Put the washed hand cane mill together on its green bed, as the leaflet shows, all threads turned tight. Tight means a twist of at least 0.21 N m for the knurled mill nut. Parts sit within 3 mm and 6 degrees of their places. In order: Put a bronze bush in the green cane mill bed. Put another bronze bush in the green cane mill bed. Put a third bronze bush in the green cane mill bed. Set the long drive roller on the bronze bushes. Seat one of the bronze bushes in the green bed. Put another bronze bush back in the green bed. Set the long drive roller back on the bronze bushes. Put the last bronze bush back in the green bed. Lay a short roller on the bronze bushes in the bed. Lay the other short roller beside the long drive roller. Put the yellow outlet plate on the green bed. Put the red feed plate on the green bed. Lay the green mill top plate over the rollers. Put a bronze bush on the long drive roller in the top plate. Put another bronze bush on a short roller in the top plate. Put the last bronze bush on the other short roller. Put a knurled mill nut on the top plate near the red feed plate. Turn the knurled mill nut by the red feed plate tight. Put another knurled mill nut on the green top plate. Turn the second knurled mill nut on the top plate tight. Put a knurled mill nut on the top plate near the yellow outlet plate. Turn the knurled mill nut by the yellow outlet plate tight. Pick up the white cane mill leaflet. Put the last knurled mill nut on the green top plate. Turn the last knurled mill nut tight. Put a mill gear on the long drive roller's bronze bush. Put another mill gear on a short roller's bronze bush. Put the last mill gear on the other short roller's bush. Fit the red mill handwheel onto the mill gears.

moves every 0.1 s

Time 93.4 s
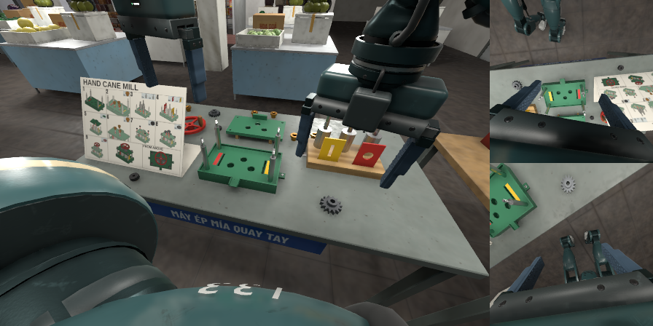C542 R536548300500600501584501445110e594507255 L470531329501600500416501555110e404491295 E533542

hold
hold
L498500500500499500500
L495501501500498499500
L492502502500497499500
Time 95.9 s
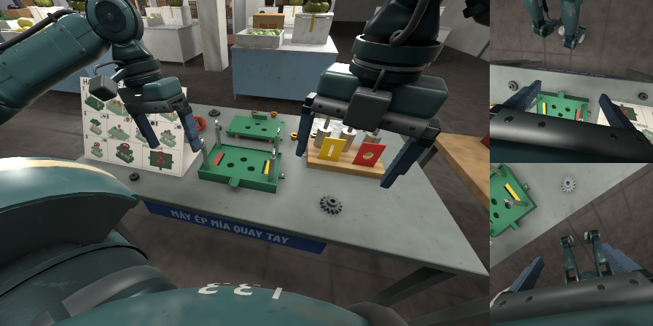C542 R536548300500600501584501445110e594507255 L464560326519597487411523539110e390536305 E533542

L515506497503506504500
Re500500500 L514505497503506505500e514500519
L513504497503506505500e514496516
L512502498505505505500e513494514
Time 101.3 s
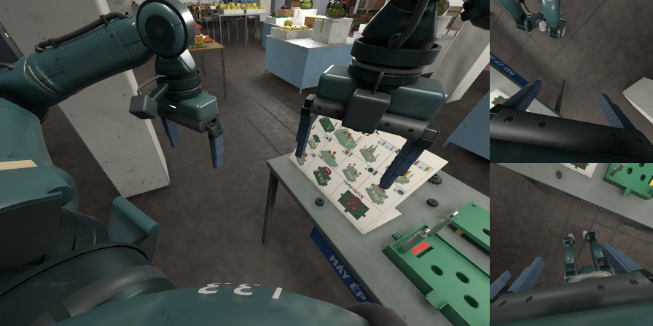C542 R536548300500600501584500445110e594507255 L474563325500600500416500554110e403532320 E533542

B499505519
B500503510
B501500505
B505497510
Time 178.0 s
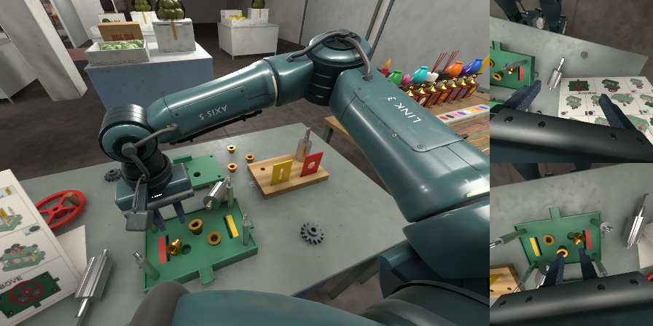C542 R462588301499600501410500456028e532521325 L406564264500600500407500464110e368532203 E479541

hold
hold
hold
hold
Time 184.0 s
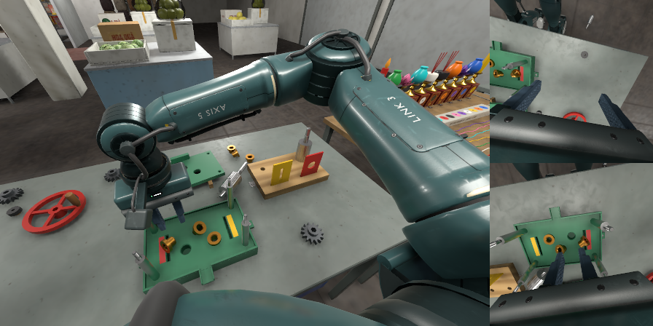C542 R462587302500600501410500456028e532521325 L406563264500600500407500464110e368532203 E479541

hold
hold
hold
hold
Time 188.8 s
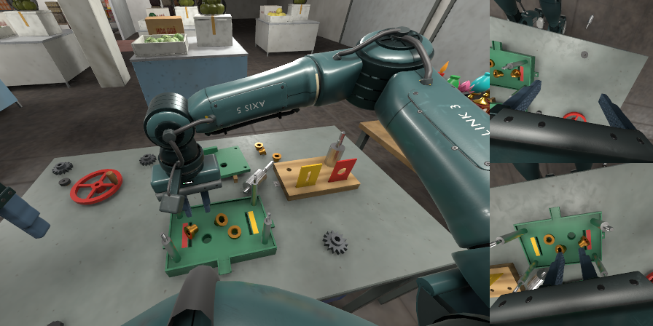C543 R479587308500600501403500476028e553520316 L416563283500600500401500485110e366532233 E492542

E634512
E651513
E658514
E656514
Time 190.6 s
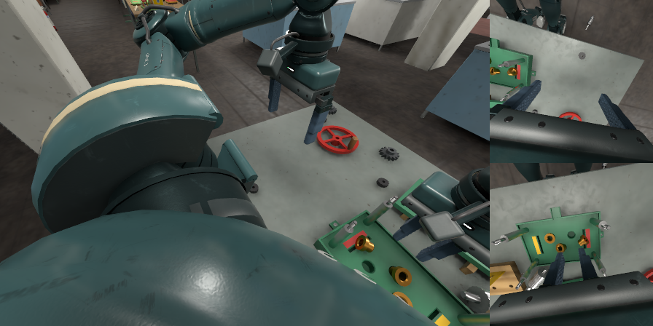C549 R570580275501600500446500584028e600516207 L522560329501600500449500586110e457531356 E563549

R501453496500500500531 L457490529501482498500
R503460492 L462492525501484499500
R504473489e499492492 L473495519501488500500e471505485
R505480488e500490487 L478496516501491500500e474498485
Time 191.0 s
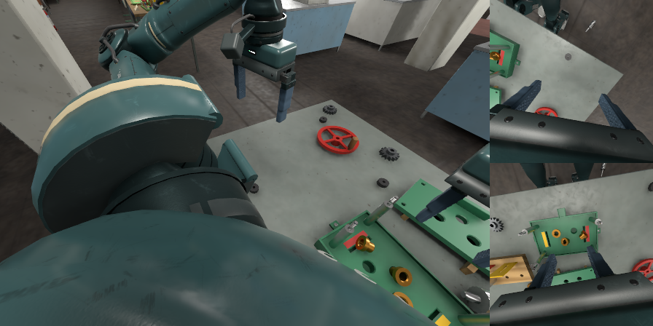C549 R571563272501600500446500584059e600509202 L507556339503600502431501572110e440537349 E563549

R504481487 L477496516501491500500e474497483
R505482483 L474496518502489500500e474498481
R511488467 L464497526502484499500
R518494451 L453498533502480499500e455484456
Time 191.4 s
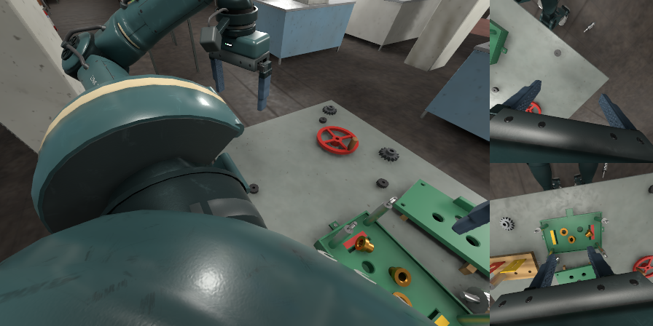C549 R574557262501600500446500584059e601506192 L495556348503600504419500559110e427536340 E563549

R520497441 L446498536502477499500e454469446
R519498440 L445498536503477500500e465461446
R519499442 L446501538503478499500e477463452
R520500443 L446504538503478499500e486474464
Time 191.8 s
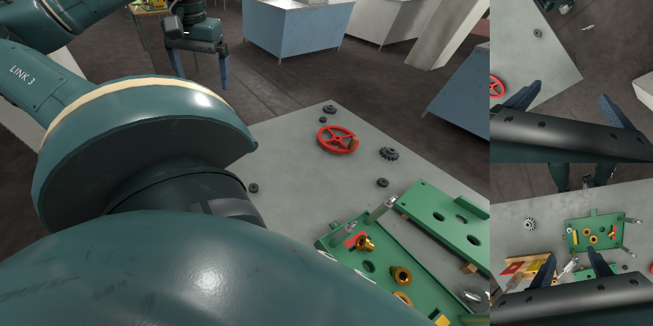C549 R582555237501600501446500584059e602509165 L471555364503600508404500529110e411521318 E563549

R520500442 L445506538503477500500e492489478
R520500441499500500500 L445509538503477500500
R520499442 L448512536503478501500
R520499442 L453512532503480501500e498509501
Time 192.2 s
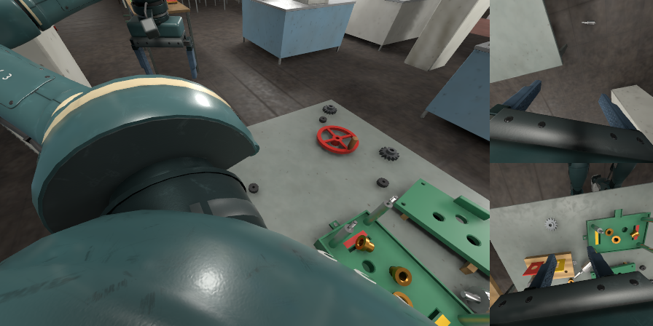C549 R591555212501600501446500584059e594518139 L448558380499599513400500495110e409518311 E563549

R521500441 L464510525502484500500
R520500442 L478507517502490500500
R520500444 L490504509
R518499449499500501500
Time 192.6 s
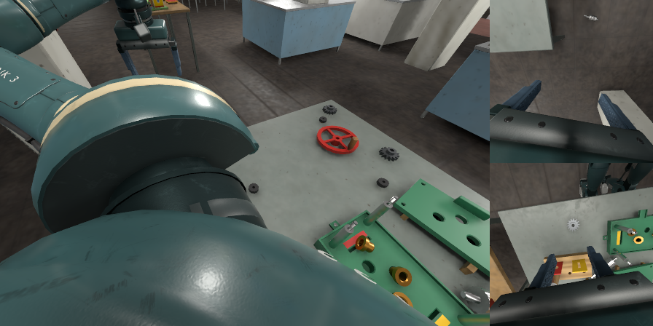C549 R599555187501600501446500584059e580529120 L437561388497599515402500479110e409521312 E563549

R513499463
R509500476
R505500488
hold
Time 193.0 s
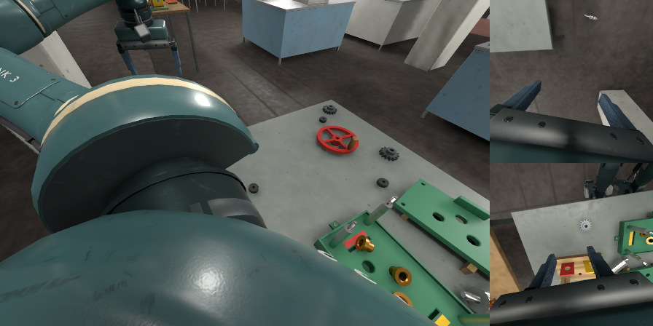C549 R603555175500600500446500584059e573533115 L437561388497599515402500479110e409521312 E563549

hold
hold
hold
L496508498498499500500
L490518495496499499500
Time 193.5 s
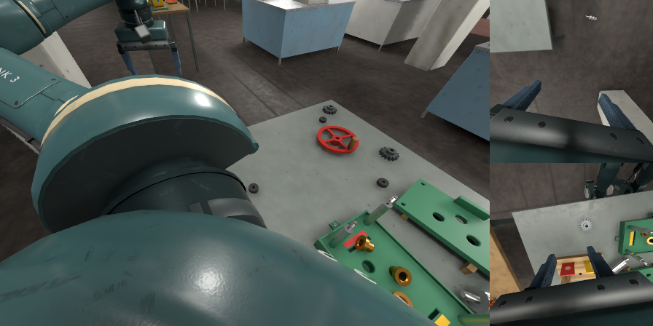C549 R603555175500600500446500584059e573533115 L436562388497599514402500479110e409521312 E563549

L482530492494500498500
L476540489491500498500
L473546487490500498500
L471549486490500498500
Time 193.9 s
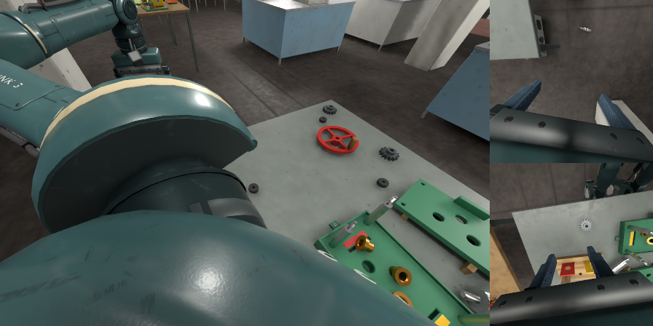C549 R603555175500600500446500584059e573533115 L427578383500600502402500479110e407525310 E563549

L470549486490500498500
L470550486489500498500
L471550487489500498500e502519509
L471549487489500498500e503523511
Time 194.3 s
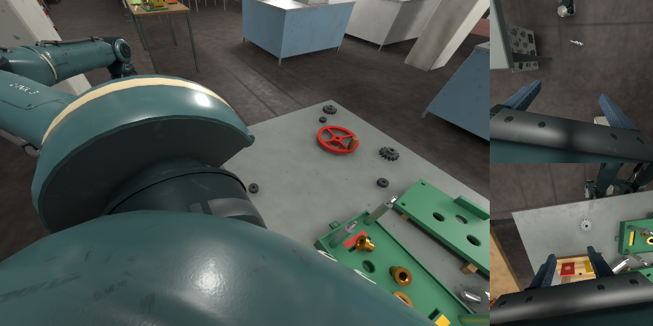C549 R603555175500600500446500584059e573533115 L414600377503599486402500479110e407532312 E563549

L473545487490500498500
L475541488491500498500
L481531491494500499500
L488519495496500500500
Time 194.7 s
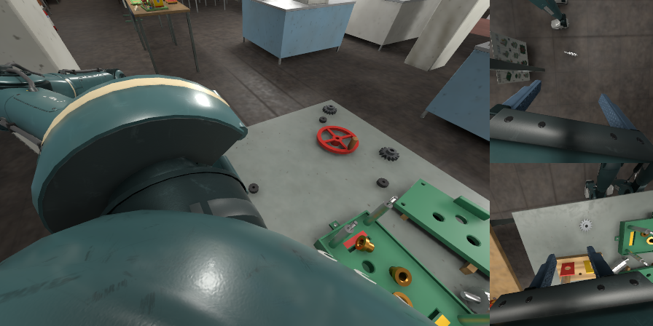C549 R603555175500600500446500584059e573533115 L403618372507596473402501478110e409541317 E563549

L494509498
hold
hold
hold
E494500
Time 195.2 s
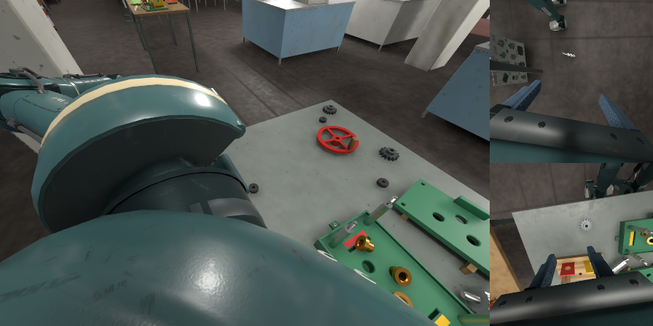C549 R603555175500600500446500584059e573533115 L402621372506596471402500478110e410542318 E563549

E474499
E444497
E412495
E383494
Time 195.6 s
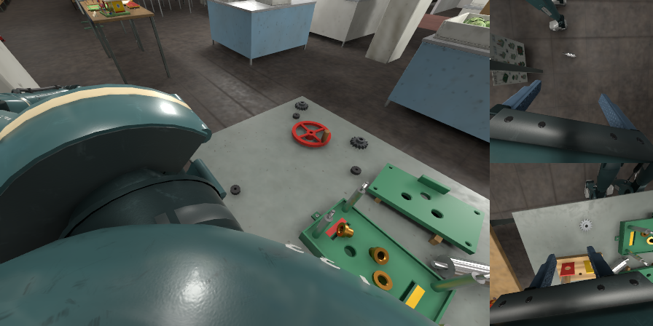C548 R612555196500600500431500573059e593533131 L376621350512596473408500460110e395542299 E552548

E362493
E350492
E349492
E358492
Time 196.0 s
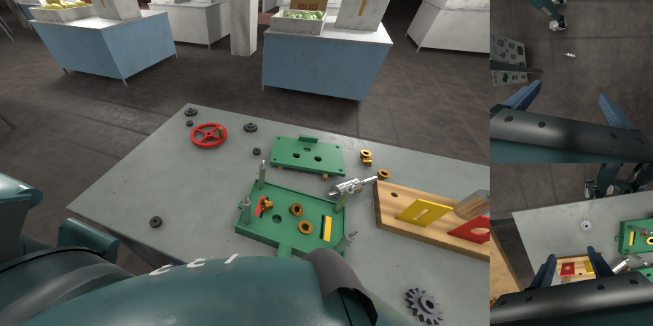C546 R610556266500600500402500519059e633534203 L328621256525596485448500414110e373543224 E517546

E379493
E407495
E442497
hold
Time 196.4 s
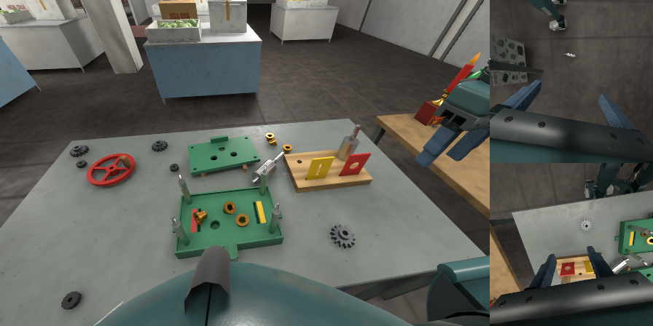C545 R584557308500600500403500477059e631534260 L332622182529596497488500401110e386544172 E492545

hold
hold
hold
hold
hold
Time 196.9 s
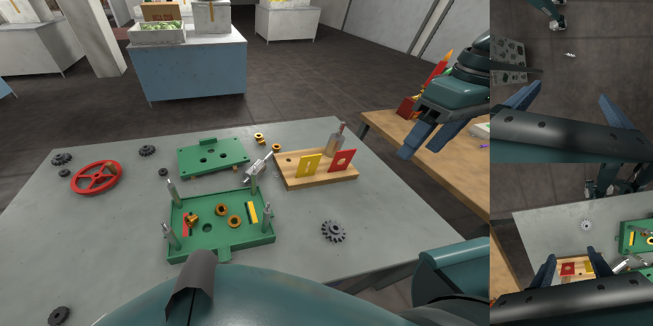C545 R579557313500600500404500471059e629534268 L336622171529596498495500400110e390544165 E488545

R490500501500497500500
R478500502500494500497
R462501503500489499500
R449501503500486500500e481478536
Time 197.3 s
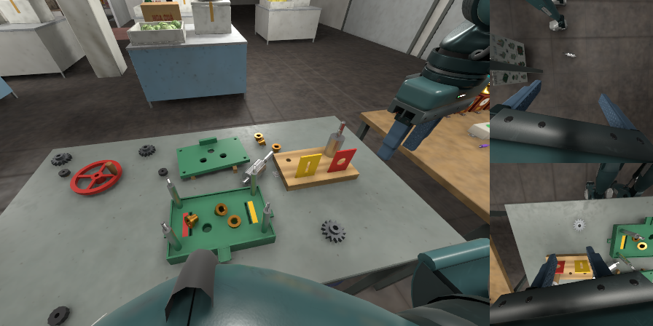C545 R567557314501600500409501459056e626531275 L336622171529596498495500400110e390544165 E488545

R442500503500484500500e475476541
R440499504500483500500e469477544
R438501504500483501500e461479545
R439501504500483501500
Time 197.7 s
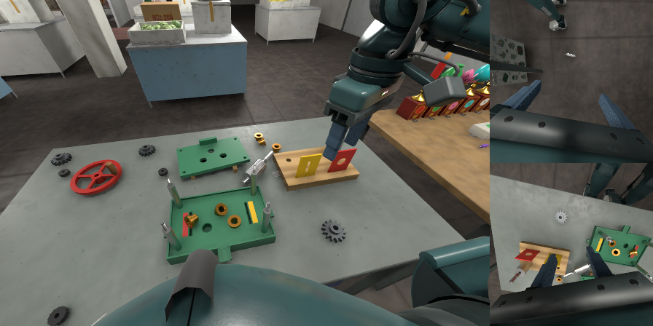C545 R544557315502600500419501441056e612521294 L336622171529596498495500400110e390544165 E488545

R439505504499482501500
R440511505499482501500
R443521505500481501500
R448531504500481501500e455504526
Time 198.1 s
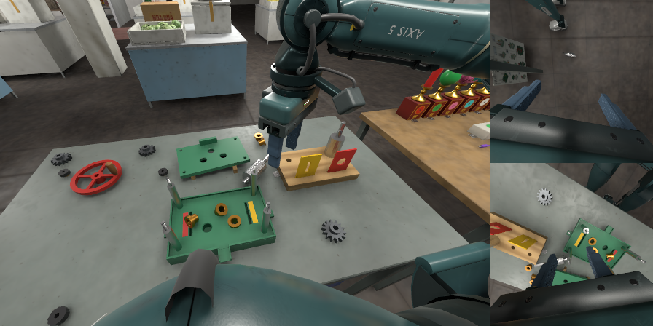C545 R516564317502600499442501419056e591518310 L336622171529596498495500400110e390544165 E488545

R455540503500482501500
R460546503500482501500
R462549503500482501500
R463550504500483501500
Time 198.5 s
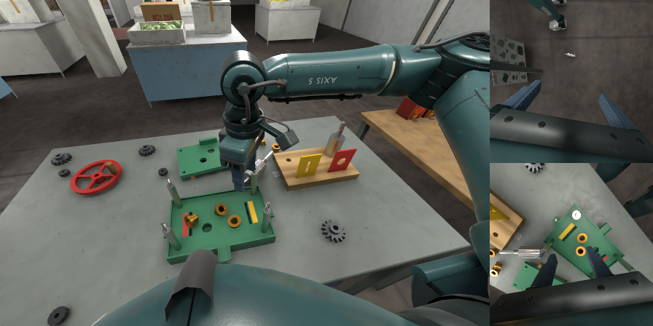C545 R498583318502600499465500406056e574525318 L336622171529596498495500400110e390544165 E488545

R465548504501484501500
R468544503501485501500
R476533502500488501500
R484522502500492500500
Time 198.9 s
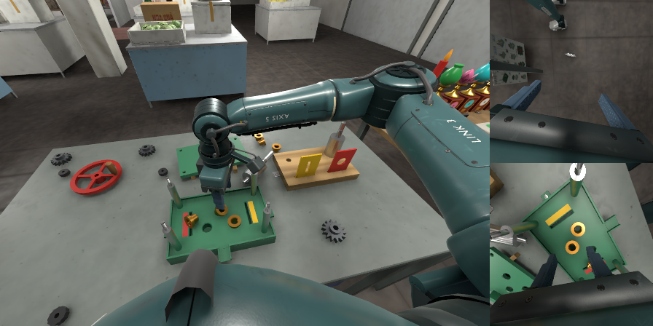C545 R486599319501600499483500401056e560535322 L336622171529596498495500400110e390544165 E488545

R493511502501496500500
R498504501
hold
hold
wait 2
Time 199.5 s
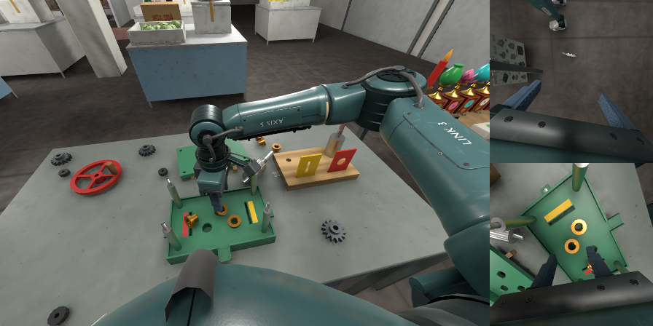C545 R485602319502600500486501401056e558536322 L336622171529596498495500400110e390544165 E488545

R500508500499502499500
R500517500499504498500
R500524500499504498500
R500526499500504498500
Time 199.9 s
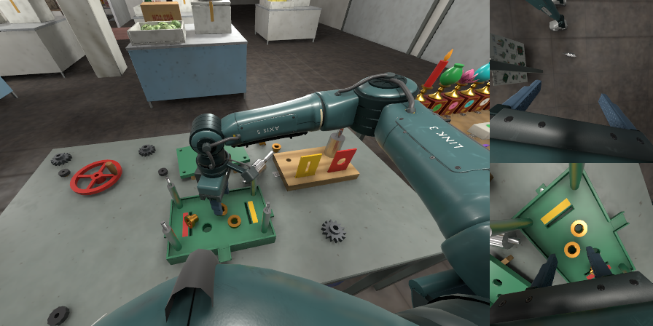C545 R485606319503600499483500401056e556539322 L336622171529596498495500400110e390544165 E488545

R500522499500503499500
R501516500
R501508500
hold
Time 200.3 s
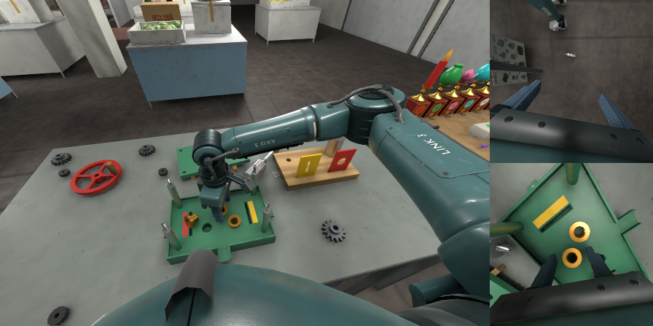C545 R485615319505600499480500402056e555543322 L336622171529596498495500400110e390544165 E488545

hold
R500500500500500500476
hold
hold
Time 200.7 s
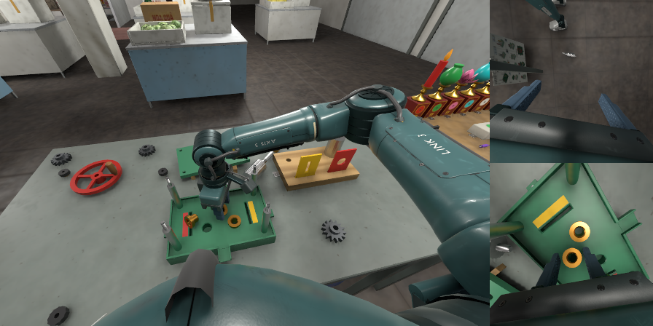C545 R485615319505600499480500402039e555543322 L336622171529596498495500400110e390544165 E488545

hold
hold
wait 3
R500491500
R500483500499503499500e499487501
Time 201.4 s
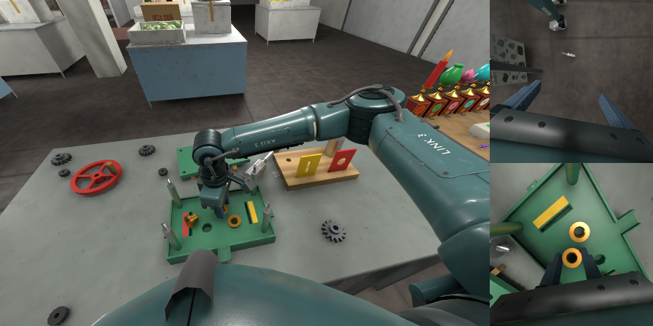C545 R485615319505600499480500402035e555543322 L336622171529596498495500400110e390544165 E488545

R499483501496511496500
R498489500493519492500
R498493500491524489500
R498495499490527488500
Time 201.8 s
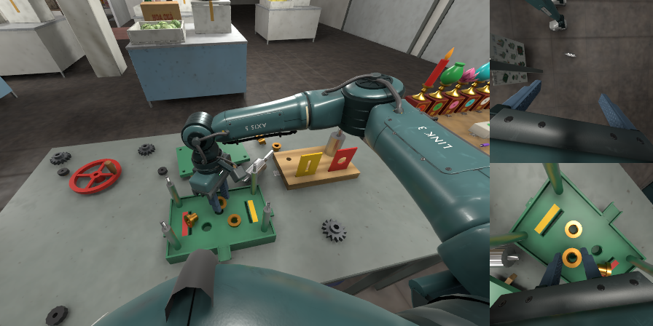C545 R484607319513598487455494411035e550539322 L336621171529596498495500400110e390543164 E488545

R497496499490527489500
R497495499490528489500
R497495500490528489500
R496495500490527489500
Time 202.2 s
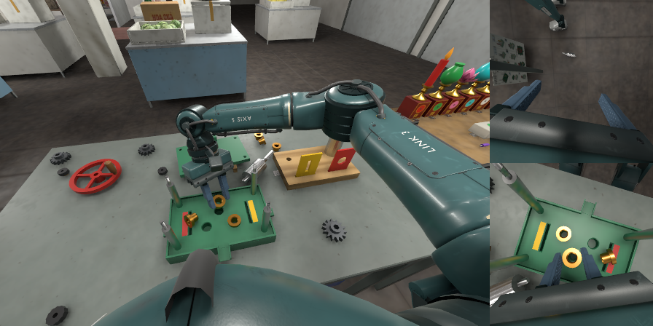C545 R483605319519592465422493438035e544541321 L336621171529596498495500400110e390543164 E488545

R496496499490526489500
R496497499492523490500
R497503500495515493500
R498510500497506497500
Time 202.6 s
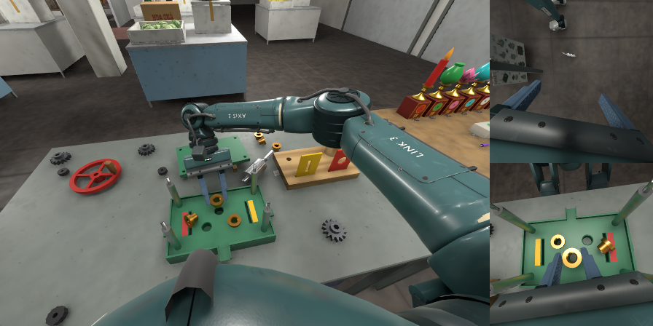C545 R481605319517584448405499467035e541545320 L336621171529596498495500400110e390543164 E488545

R500509500
hold
R500500500
R500500500
hold
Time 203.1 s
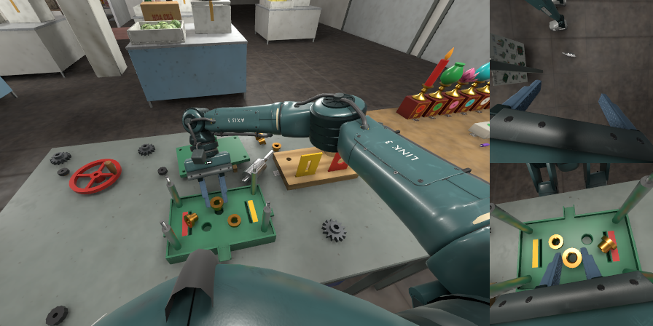C545 R481607319517583447405499469035e540546320 L336621171529596498495500400110e390543164 E488545

R500502500
R501504500501501500500
R501506500
R501506500501500501500
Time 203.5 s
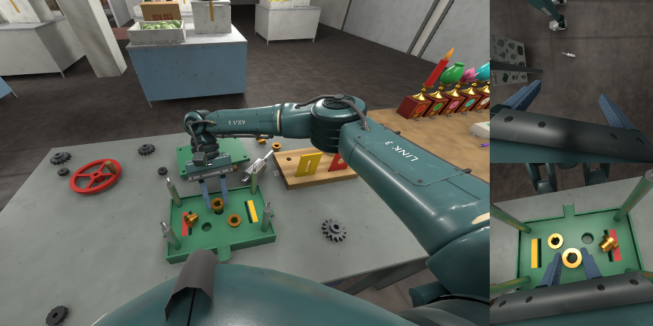C545 R482609319516584448405500469035e541547320 L336621171529596498495500400110e390543164 E488545

R501506499
R501505500
R500506500
R499506500
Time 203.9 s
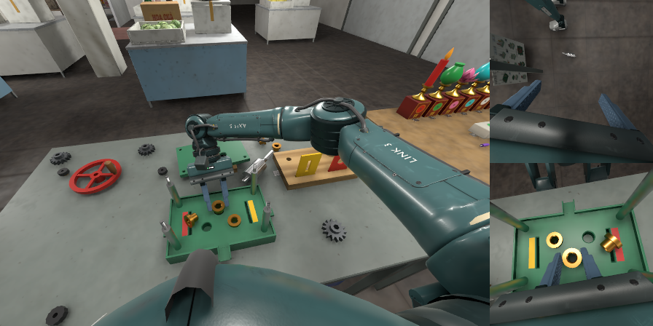C545 R482612319516584448405499469035e541548320 L336621171529596498495500400110e390543164 E488545

R499505500
R500505500
R500506500
R500506500
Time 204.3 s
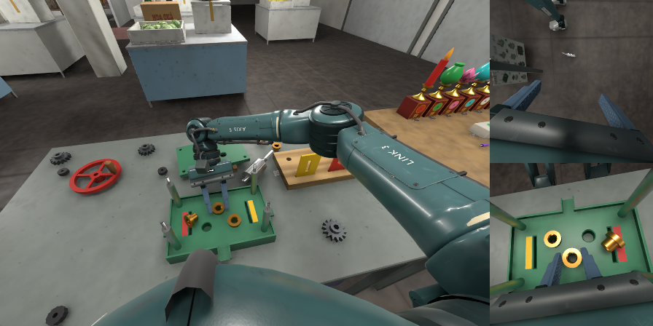C545 R482614319516584448405499469035e540549320 L336621171529596498495500400110e390543164 E488545

R500505500
R500504500500500500510
hold
R500501500
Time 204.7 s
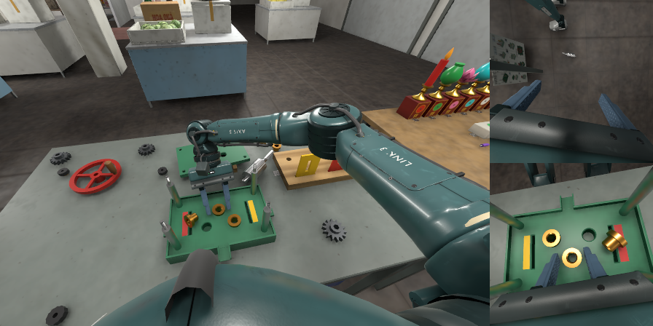C545 R482616319516584448405499469045e540550320 L336621171529596498495500400110e390543164 E488545

hold
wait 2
R500489500
R499479500500502500500
R495477498499510500500
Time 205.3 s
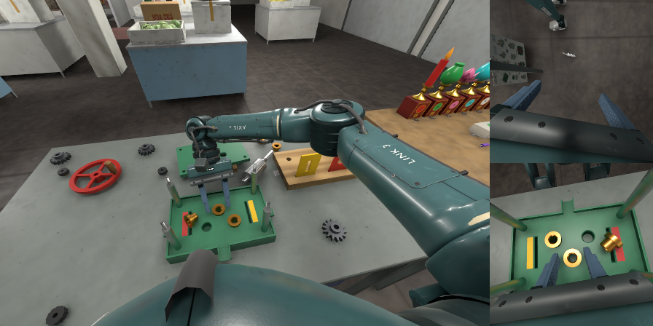C545 R482611319515584448405499470045e541548320 L336621171529596498495500400110e390543164 E488545

R490482495498520500503
R485488494497528500500
R483493493497532500504
R482496493497533500500
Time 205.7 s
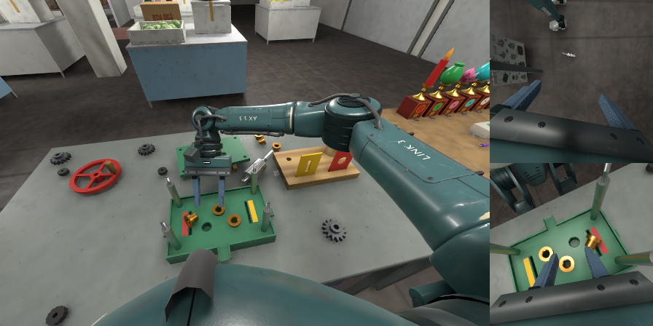C545 R476606316494582443400498508050e548547321 L336621171529596498495500400110e390543164 E488545

R482495494497534500500
R483495494497533500500
R485496495497530500500
R488497497498523500500
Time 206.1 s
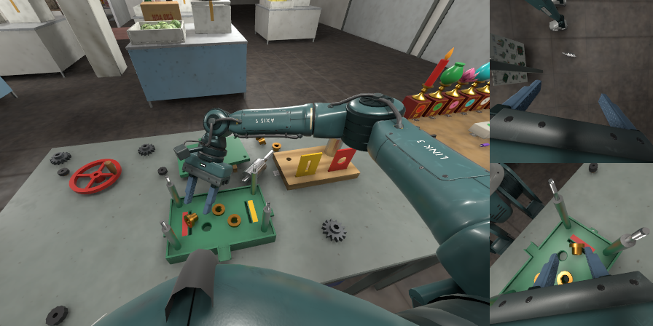C545 R468604314467580449415499553050e557547322 L336621171529596498495500400110e390543164 E488545

R492498499498516500500
R496499499499508501500
hold
R500500500500500500500
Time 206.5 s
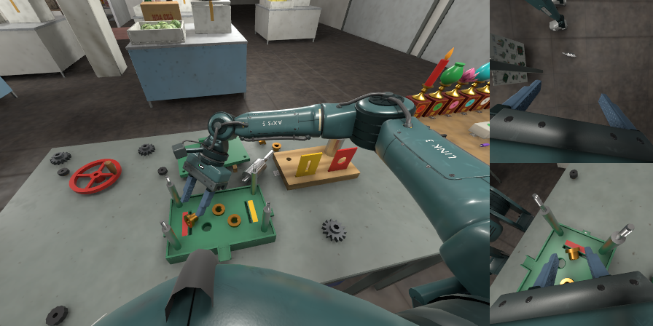C545 R466603313459579454424499566050e560547321 L336621171529596498495500400110e390543164 E488545

hold
R499501500
R496509496
R493518492
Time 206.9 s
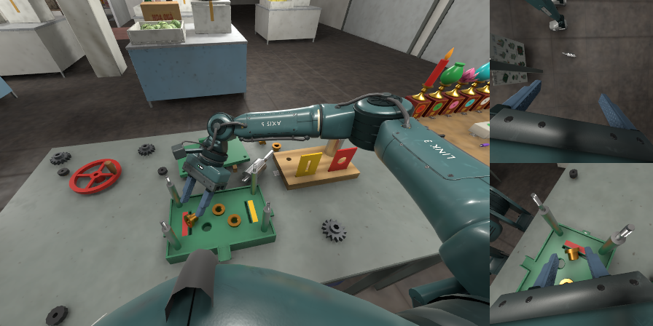C545 R465604313460579454424500565050e559547321 L336621171529596498495500400110e390543164 E488545

R492522491
R492521491
R494519493
R496514495
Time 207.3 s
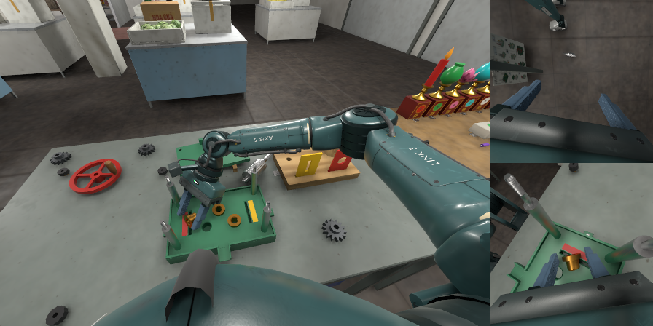C545 R462613309460579453424500565050e556552321 L336621171529596498495500400110e390543164 E488545

R498508497
hold
hold
R500500500500500499481
